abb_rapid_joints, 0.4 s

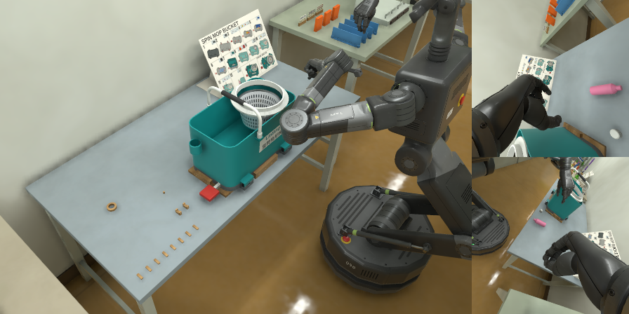R joints 114 69 -89 91 -52 87 120, 453 -324 986, 0 -1 -100, 6 100 -1, 0, tips 16 43 124, 24 52 125, 6 49 125, -10 42 60, -21 40 55. L joints 79 45 -61 137 48 -86 28, 440 103 926, 36 17 -92, -66 74 -12, 34, tips 15 -13 124, 15 -81 126, 6 -44 74, -10 -40 66, -21 -39 60. Torso joints 194. Base. Camera -223 1315 1848, 47 -53 -71, -75 -66 0
T_ROB_R: MoveAbsJ [114.0,68.8,-89.5,90.7,-51.6,87.3,119.6], vmax, fine, tool0;
T_ROB_R: g_MoveTo 0.0;
T_ROB_R: Set_thumb [16.2,42.5,123.8];
T_ROB_R: Set_index [23.8,51.6,125.4];
T_ROB_R: Set_middle [5.9,48.9,124.7];
T_ROB_R: Set_ring [-9.6,41.6,60.0];
T_ROB_R: Set_little [-21.3,39.9,54.8];
T_ROB_L: MoveAbsJ [78.9,44.7,-60.9,137.5,48.2,-86.0,27.9], vmax, fine, tool0;
T_ROB_L: g_MoveTo 34.4;
T_ROB_L: Set_thumb [15.1,-13.1,124.4];
T_ROB_L: Set_index [15.2,-81.3,125.5];
T_ROB_L: Set_middle [5.8,-43.7,73.8];
T_ROB_L: Set_ring [-9.6,-40.3,65.9];
T_ROB_L: Set_little [-21.0,-39.1,59.5];
Set_torso [193.6];
Set_base [0.0,0.0,0.0];

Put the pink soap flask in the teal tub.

T_ROB_R: MoveAbsJ [113.9,68.8,-89.5,90.7,-51.6,87.2,119.6], vmax, fine, tool0;
T_ROB_R: Set_thumb [15.9,45.4,122.6];
T_ROB_R: Set_index [23.6,49.3,124.5];
T_ROB_R: Set_middle [5.9,48.6,124.6];
T_ROB_R: Set_ring [-9.7,41.9,59.9];
T_ROB_R: Set_little [-20.9,39.9,55.0];
T_ROB_L: MoveAbsJ [73.4,40.8,-73.3,139.4,30.8,-78.6,18.9], vmax, fine, tool0;
T_ROB_L: g_MoveTo 37.0;
T_ROB_L: Set_thumb [15.1,-10.9,124.4];
T_ROB_L: Set_index [15.2,-82.8,125.5];
T_ROB_L: Set_middle [5.6,-43.7,74.0];
T_ROB_L: Set_ring [-9.8,-40.3,66.0];
T_ROB_L: Set_little [-20.7,-39.1,59.7];
Set_base [0.1,0.1,0.0];
